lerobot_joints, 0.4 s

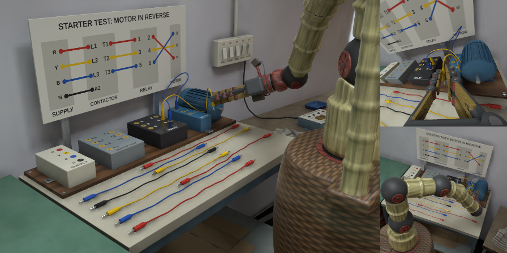R joints 44 -3 96 52 96 60 55, 616 -237 143, 86 37 -35, 28 -92 -28, 11. Torso joints 304. Base. Camera -239 847 561, 63 -69 -35, -74 -67 -1
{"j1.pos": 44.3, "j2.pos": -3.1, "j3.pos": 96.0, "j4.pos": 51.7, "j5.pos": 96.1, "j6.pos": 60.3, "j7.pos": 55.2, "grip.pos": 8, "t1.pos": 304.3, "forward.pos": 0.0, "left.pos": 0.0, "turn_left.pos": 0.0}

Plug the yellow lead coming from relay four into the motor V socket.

{"j1.pos": 32.4, "j2.pos": 5.2, "j3.pos": 96.8, "j4.pos": 49.9, "j5.pos": 136.3, "j6.pos": 62.8, "j7.pos": 23.0, "grip.pos": 0, "t1.pos": 304.3, "forward.pos": 0.0, "left.pos": 0.1, "turn_left.pos": 0.0}
